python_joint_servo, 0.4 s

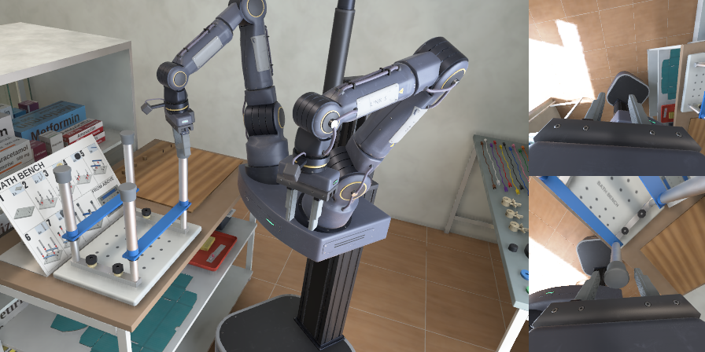R joints -40 9 -38 118 -15 64 12, 331 -226 1059, -12 0 -99, -1 -100 0, 62. L joints -15 -12 -22 113 -25 77 25, 296 339 1138, 0 0 -100, 43 -90 0, 42. Torso joints 576. Base. Camera 765 898 1618, -48 -74 -47, -86 51 8
right.servo_j([-0.705, 0.165, -0.666, 2.058, -0.269, 1.109, 0.209])
right.gripper.move(0.062)
left.servo_j([-0.259, -0.215, -0.378, 1.973, -0.441, 1.348, 0.431])
left.gripper.move(0.042)
torso.move(0.576)
base.move(0.000, 0.000, 0.000)

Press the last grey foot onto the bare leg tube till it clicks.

right.servo_j([-0.730, -0.008, -0.659, 2.009, -0.354, 1.308, 0.224])
